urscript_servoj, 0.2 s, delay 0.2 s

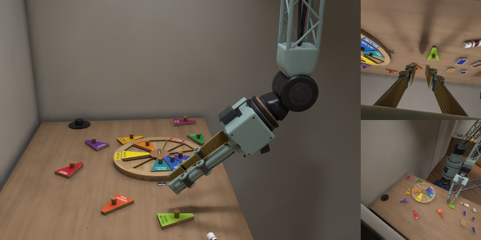R joints -58 40 140 17 -50 1, 492 583 87, 58 49 -65, -64 77 0, 34. Torso joints 143. Base. Camera -56 1311 577, 56 -75 -35, -80 -60 0
servoj([-1.0040, 0.7017, 2.4484, 0.3038, -0.8711, 0.0094])
rq_move(206)
set_torso([0.143])
set_base([0.000, 0.000, 0.0000])

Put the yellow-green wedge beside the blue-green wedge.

servoj([-1.1324, 0.7405, 2.3913, 0.5350, -0.8678, -0.0008])
set_base([0.000, 0.000, 0.0001])
